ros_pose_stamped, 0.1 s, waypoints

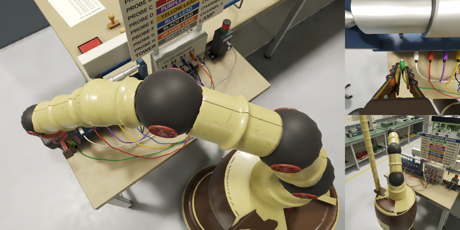R 552 481 130, 6 0 -100, 3 -100 0, 12. Camera 146 345 986, 32 -25 -92, -58 -81 2
pose: {position: {x: 0.5516, y: 0.4811, z: 0.1300}, orientation: {x: -0.999, y: -0.014, z: -0.032, w: 0.002}}
gripper: {position: 0.0121}

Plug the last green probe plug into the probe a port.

pose: {position: {x: 0.5613, y: 0.4810, z: 0.1265}, orientation: {x: -0.999, y: -0.012, z: -0.035, w: 0.003}}
gripper: {position: 0.0000}
